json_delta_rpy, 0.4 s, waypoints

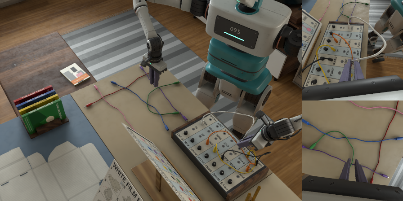R 320 -307 60, 0 0 -100, -15 -99 0, 17. L 408 246 97, -3 -50 -87, -100 4 0, 11. Base. Camera 1320 452 1325, -53 -41 -75, -62 79 0

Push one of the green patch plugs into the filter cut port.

{"right": {"position": {"x": -0.2, "y": 0.0, "z": 1.0}, "rotation": {"roll": 0.2, "pitch": -0.1, "yaw": 0.0}}, "left": {"position": {"x": 1.2, "y": -1.6, "z": -12.0}, "grip": 0.00}}
